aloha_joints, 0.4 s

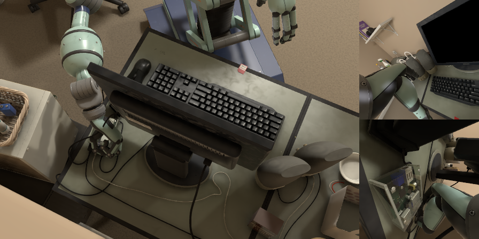R joints 16 56 -3 76 68 -44 -94, 603 -612 18, 57 -56 -60, 56 80 -22, 0, tips 17 40 104, 19 52 106, 6 45 63, -10 43 56. L joints 111 5 -81 93 73 -98 85, 505 -93 330, 0 0 -100, -100 0 0, 96, tips 15 12 123, 21 -106 124, 4 -106 125, -13 -107 122. Torso joints 292. Camera 1006 -490 1240, -34 10 -94, 33 94 -2
[1.930, 0.095, -1.409, 1.628, 1.275, -1.716, 1.489, 1.00, 0.015, 0.012, 0.123, 0.021, -0.106, 0.124, 0.004, -0.106, 0.125, -0.013, -0.107, 0.122, 0.280, 0.973, -0.056, 1.330, 1.192, -0.765, -1.641, 0.00, 0.017, 0.040, 0.104, 0.019, 0.052, 0.106, 0.006, 0.045, 0.063, -0.010, 0.043, 0.056, 0.292]

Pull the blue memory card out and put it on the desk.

[1.930, 0.094, -1.409, 1.628, 1.275, -1.716, 1.488, 1.00, 0.015, 0.012, 0.123, 0.021, -0.106, 0.124, 0.004, -0.106, 0.125, -0.013, -0.107, 0.122, 0.282, 0.973, -0.057, 1.329, 1.193, -0.766, -1.641, 0.00, 0.018, 0.041, 0.104, 0.020, 0.049, 0.105, 0.006, 0.045, 0.063, -0.010, 0.042, 0.056, 0.292]
